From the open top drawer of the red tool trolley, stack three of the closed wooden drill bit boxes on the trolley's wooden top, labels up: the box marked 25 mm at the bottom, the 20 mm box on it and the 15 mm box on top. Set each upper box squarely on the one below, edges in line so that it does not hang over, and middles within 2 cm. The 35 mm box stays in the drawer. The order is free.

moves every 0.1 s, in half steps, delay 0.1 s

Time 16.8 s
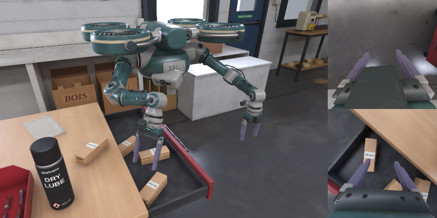C528 R486638395478590462413500550072e456588451 L609663476500600500410500457080e594598530

R561538487488502507500
R535522492490502503500
hold
hold
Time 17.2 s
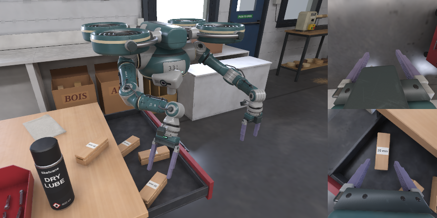C528 R495643393474586457414500551072e466590453 L609663476500600500410500457080e594598530

R499500498
hold
hold
hold
R494516490
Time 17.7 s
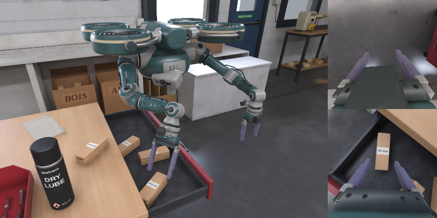C528 R495643393475586456414500551072e466590453 L609663476500600500410500457080e594598530

R489536481
R485548476
R487548477500498500460
R488540479500498500460
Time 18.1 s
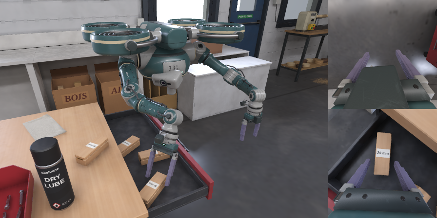C528 R492651389475587457414500551072e469591454 L609663476500600500410500457080e594598530

R491530484500500500460
R495516491500500500460
R498506497500500500460
R502500499500500500460
